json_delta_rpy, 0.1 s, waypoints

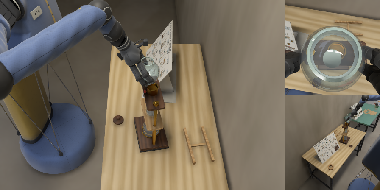R 722 -233 455, 46 18 -87, 35 -94 -1, 92, tips 0 -59 177, 15 56 178, -15 55 178. Base. Camera 924 -1183 1421, -15 64 -75, 97 23 1

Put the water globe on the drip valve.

{"arm": {"position": {"x": 3.6, "y": -11.4, "z": -3.6}, "rotation": {"roll": -0.3, "pitch": -0.1, "yaw": -0.2}, "grip": 0.51, "thumb": {"thumb_x": 0.0, "thumb_y": 21.3, "thumb_z": -1.5}, "index": {"index_x": 0.0, "index_y": -17.9, "index_z": -1.2}, "middle": {"middle_x": 0.0, "middle_y": -16.9, "middle_z": -1.1}}, "base": {"forward": 0.0, "left": -0.6, "turn_left": 0.0}}
